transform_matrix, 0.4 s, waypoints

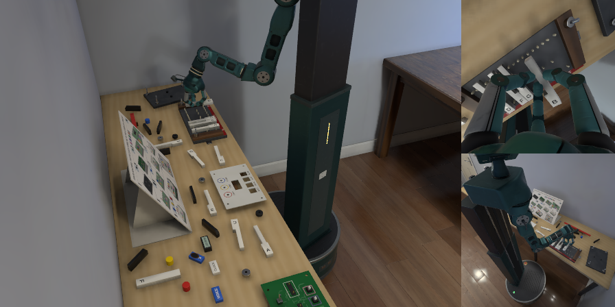R 389 256 93, 23 -10 -97, 11 -99 13, 14, tips 0 -14 150, 15 9 152, -12 7 150. Base. Camera -995 1141 954, 64 -50 -58, -63 -77 -3
matrix: 0.966 0.109 0.234 0.389 0.135 -0.986 -0.100 0.256 0.220 0.129 -0.967 0.093; gripper: 0.014; thumb: 0.000 -0.014 0.150; index: 0.015 0.009 0.152; middle: -0.012 0.007 0.150
base: 0.000 0.000 0.000

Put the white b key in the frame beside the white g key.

matrix: 0.966 0.109 0.235 0.387 0.135 -0.986 -0.101 0.259 0.220 0.129 -0.967 0.088; gripper: 0.000; thumb: 0.000 -0.007 0.147; index: 0.003 0.002 0.145; middle: -0.003 0.002 0.145
